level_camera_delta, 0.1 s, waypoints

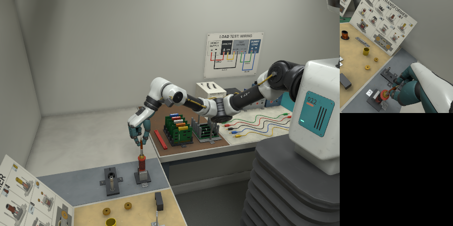R -98 527 798, 5 99 -11, -89 0 -45, 0, tips 15 35 125, 16 55 126, 7 45 67, -10 42 59, -22 40 53. Base. Camera 705, 1 45 89, 100 -3 0

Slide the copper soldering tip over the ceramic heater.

R500501500t500500500m500500500r500500500l501499501 B500500500
